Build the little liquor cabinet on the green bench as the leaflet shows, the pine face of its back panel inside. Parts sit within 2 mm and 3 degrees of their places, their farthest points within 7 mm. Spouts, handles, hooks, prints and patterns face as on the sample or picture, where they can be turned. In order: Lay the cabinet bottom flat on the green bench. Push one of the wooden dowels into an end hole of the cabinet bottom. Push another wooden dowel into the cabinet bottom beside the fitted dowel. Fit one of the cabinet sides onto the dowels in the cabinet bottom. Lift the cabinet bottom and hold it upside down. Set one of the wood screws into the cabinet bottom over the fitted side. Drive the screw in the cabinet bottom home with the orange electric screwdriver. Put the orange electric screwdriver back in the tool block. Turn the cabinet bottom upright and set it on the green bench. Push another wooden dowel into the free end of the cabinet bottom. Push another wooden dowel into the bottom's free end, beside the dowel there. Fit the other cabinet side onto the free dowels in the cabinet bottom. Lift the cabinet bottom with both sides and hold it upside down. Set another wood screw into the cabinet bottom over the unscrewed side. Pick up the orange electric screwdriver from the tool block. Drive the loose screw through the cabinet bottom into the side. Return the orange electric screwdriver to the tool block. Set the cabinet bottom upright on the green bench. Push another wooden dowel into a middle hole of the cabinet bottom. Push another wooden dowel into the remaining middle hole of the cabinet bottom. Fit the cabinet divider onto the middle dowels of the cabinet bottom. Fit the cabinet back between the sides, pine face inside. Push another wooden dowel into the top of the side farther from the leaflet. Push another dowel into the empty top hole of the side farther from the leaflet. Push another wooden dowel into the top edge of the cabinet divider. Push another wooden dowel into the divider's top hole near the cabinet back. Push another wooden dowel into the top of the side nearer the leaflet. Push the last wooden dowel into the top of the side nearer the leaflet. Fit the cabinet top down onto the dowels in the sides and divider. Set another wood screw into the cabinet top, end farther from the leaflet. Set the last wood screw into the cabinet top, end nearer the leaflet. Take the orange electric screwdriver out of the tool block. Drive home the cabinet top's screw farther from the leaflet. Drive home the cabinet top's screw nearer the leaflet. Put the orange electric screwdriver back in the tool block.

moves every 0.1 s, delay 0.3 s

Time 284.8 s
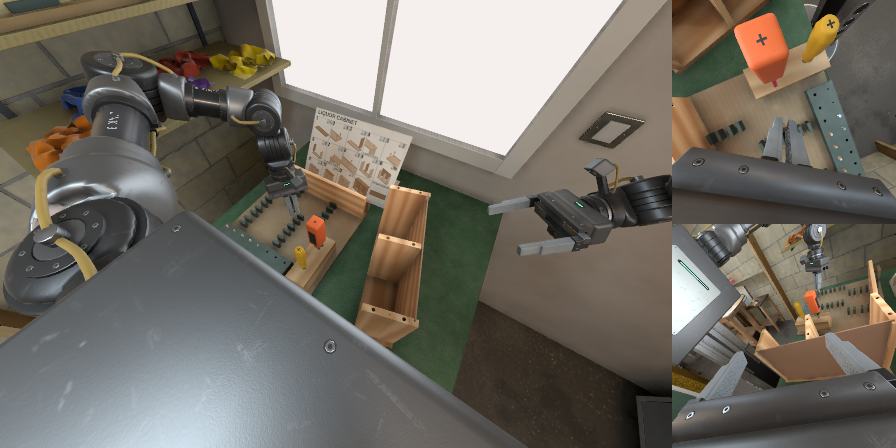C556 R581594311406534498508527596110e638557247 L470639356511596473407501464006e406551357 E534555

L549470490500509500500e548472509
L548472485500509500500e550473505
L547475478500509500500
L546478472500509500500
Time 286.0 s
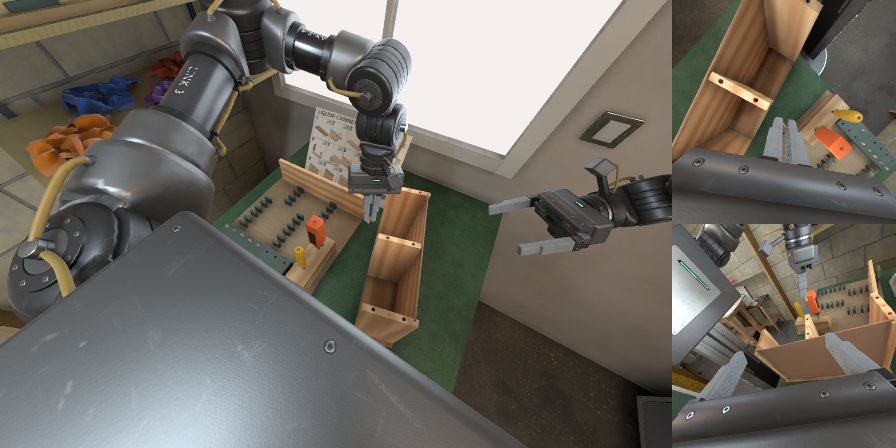C556 R581594311406534498508527596110e638557247 L521612327499596472400500503006e462530364 E534555

L497505442498509500500
L493506443498509500500
L490507445499508500500
L488507450499508500500e536504484
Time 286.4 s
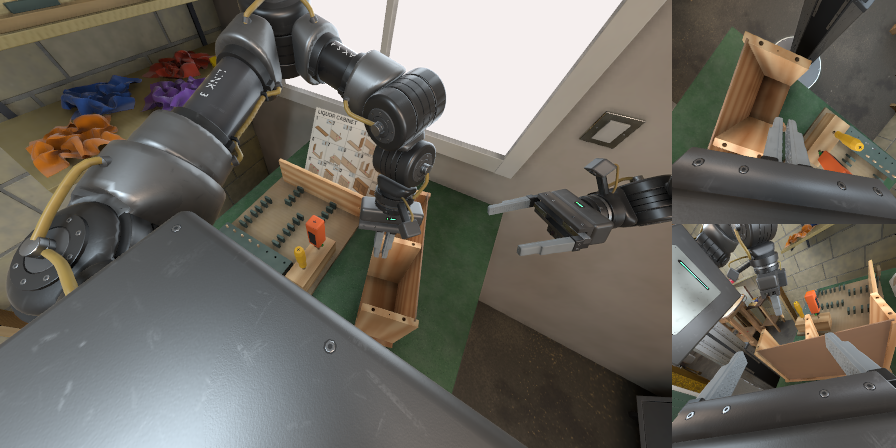C556 R581594311406534498508527596110e638557247 L523613303495596472401500516006e478530360 E534555

L489505461499506500500
L492503474499504500500
L495501487499502500500
hold
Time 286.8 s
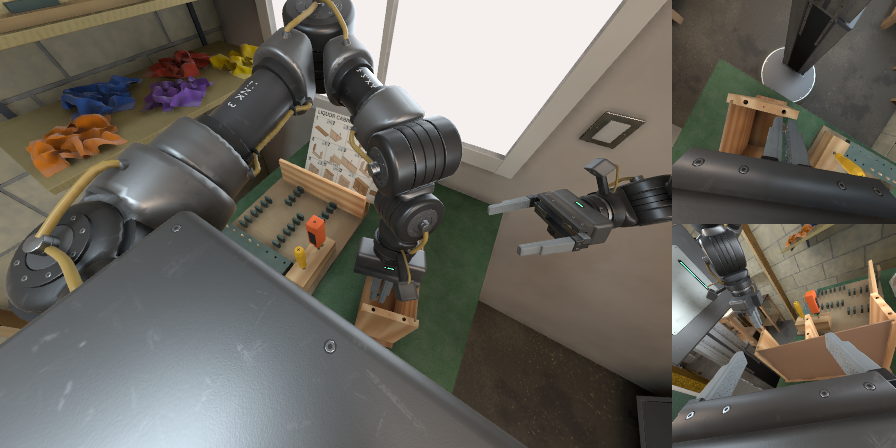C556 R581594311406534498508527596110e638557247 L519616281492595471404500527006e494532354 E534555

hold
hold
hold
L502504503
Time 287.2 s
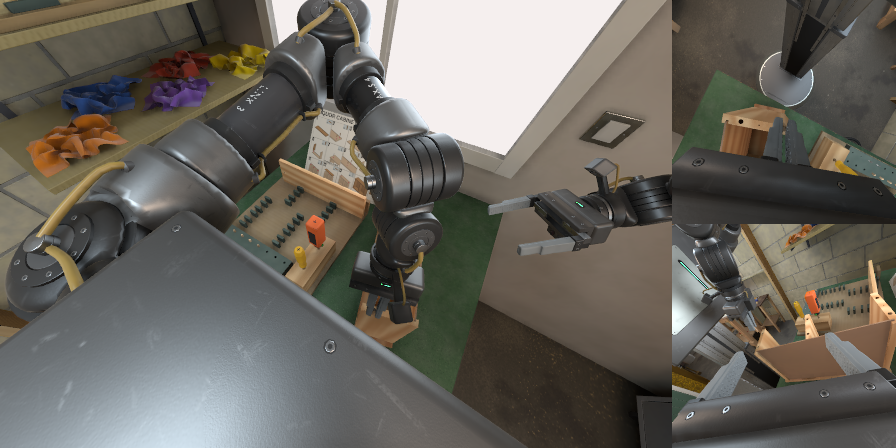C556 R581594311406534498508527596110e638557247 L518616276491595471405500530006e499533351 E534555

L503508506
L503509507
L502507505
L501506503
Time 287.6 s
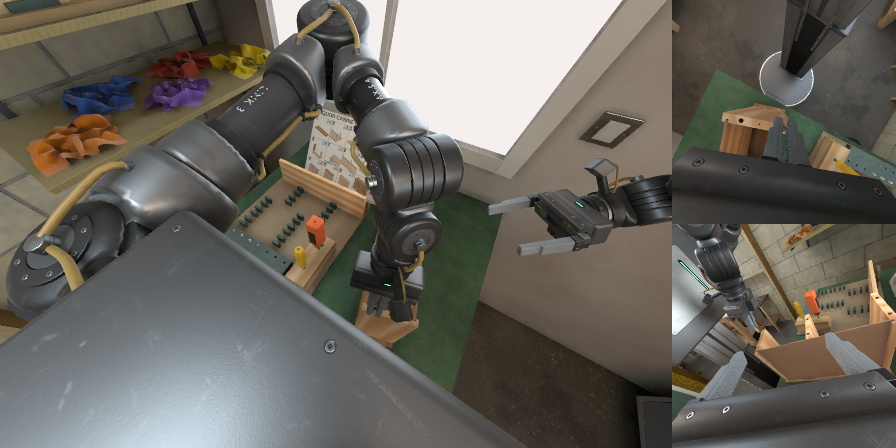C556 R581594311406534498508527596110e638557247 L518617277491595471405500530006e498534351 E534555

L501506500
L500507499
L500508500
L500506500
